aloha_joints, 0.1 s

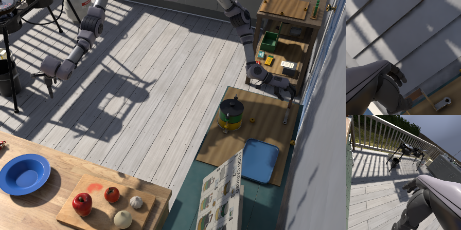R joints 53 6 33 -20 -109 142, 576 -419 260, 13 -3 -99, -84 -53 -9, 96, tips 15 -12 123, 26 105 124, 5 106 125, -16 106 122, -40 102 103. L joints -22 40 61 -43 -50 128, 242 758 129, 9 52 -85, -14 -84 -52, 38, tips 15 -20 124, 23 -73 125, 5 -73 125, -11 -41 66, -27 -38 59. Torso joints 708. Base. Camera 1830 454 1500, -69 -14 -71, -20 98 1
[-0.388, 0.706, 1.058, -0.744, -0.871, 2.243, 0.40, 0.015, -0.020, 0.124, 0.023, -0.073, 0.125, 0.005, -0.073, 0.125, -0.011, -0.041, 0.066, -0.027, -0.038, 0.059, 0.920, 0.105, 0.583, -0.347, -1.895, 2.474, 1.00, 0.015, -0.012, 0.123, 0.026, 0.105, 0.124, 0.005, 0.106, 0.125, -0.016, 0.106, 0.122, -0.040, 0.102, 0.103, 0.708, 0.000, 0.000, 0.000]

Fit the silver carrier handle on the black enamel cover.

[-0.344, 0.682, 0.958, -0.830, -0.818, 2.297, 0.40, 0.015, -0.020, 0.124, 0.023, -0.073, 0.125, 0.005, -0.073, 0.125, -0.012, -0.040, 0.066, -0.028, -0.037, 0.059, 0.919, 0.105, 0.584, -0.347, -1.896, 2.474, 1.00, 0.015, -0.012, 0.123, 0.026, 0.105, 0.124, 0.005, 0.106, 0.125, -0.016, 0.106, 0.122, -0.040, 0.102, 0.103, 0.708, 0.000, 0.000, 0.000]
